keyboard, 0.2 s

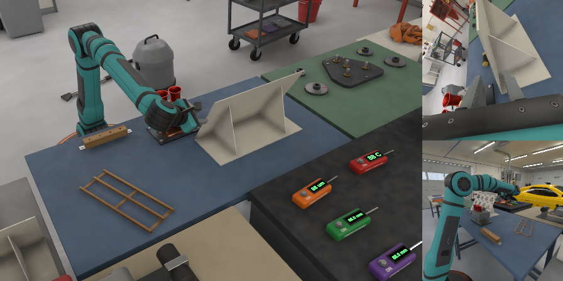R -40 829 1184, 54 49 69, 47 50 -72, 40. Base. Camera 1030, 0 62 78, 100 0 0

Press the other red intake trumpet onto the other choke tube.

-
